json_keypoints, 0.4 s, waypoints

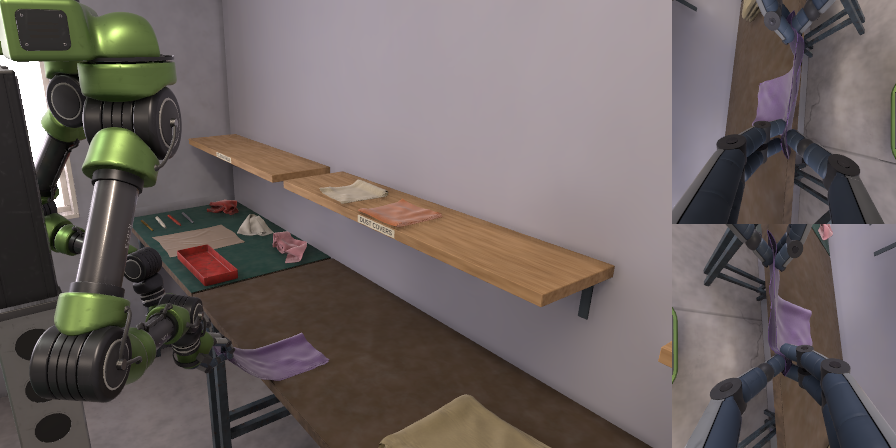R 252 -66 898, 72 38 -58, 63 0 78, 0, tips 0 -5 145, 12 5 148, -12 4 147. L 254 64 897, 72 -38 -58, -63 1 -78, 0, tips 0 10 147, 12 -6 148, -12 -7 148. Base. Camera -128 -1114 1607, 52 78 -33, 83 -56 0
{"right": {"points": [165.8, -111.6, 968.3, 245.8, -66.3, 890.6, 258.4, -66.2, 906.2], "thumb": [0.0, -5.4, 144.9], "index": [11.5, 4.5, 147.6], "middle": [-11.5, 4.3, 146.8]}, "left": {"points": [167.5, 109.4, 966.4, 247.4, 63.8, 888.8, 260.0, 63.6, 904.3], "thumb": [0.0, 9.7, 146.9], "index": [11.5, -5.7, 148.0], "middle": [-11.5, -7.3, 147.8]}, "base": [0.0, 0.0, 0.000]}

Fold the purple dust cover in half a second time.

{"right": {"points": [238.6, -111.5, 1025.4, 294.4, -64.5, 929.5, 310.9, -64.5, 941.3], "thumb": [0.0, 17.6, 131.7], "index": [11.5, -15.9, 136.2], "middle": [-11.5, -14.4, 136.4]}, "left": {"points": [240.2, 108.7, 1025.6, 295.4, 61.7, 929.4, 312.1, 61.6, 941.2], "thumb": [0.0, -19.0, 131.2], "index": [11.5, 15.6, 136.3], "middle": [-11.5, 13.6, 137.0]}, "base": [-0.2, 0.1, 0.000]}
